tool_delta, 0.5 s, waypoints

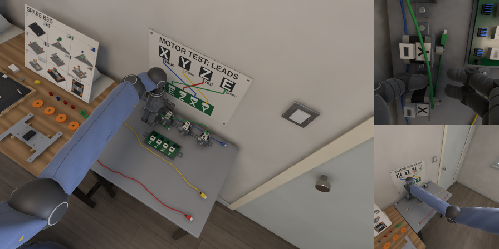R -29 804 550, 1 100 3, -50 3 -87, 28, tips 0 -26 159, 15 25 160, -15 24 160. Base. Camera 838, 12 83 54, 99 -15 0

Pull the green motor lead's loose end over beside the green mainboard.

R500505526499499500483t500508497i500493498m500492498 B500500500
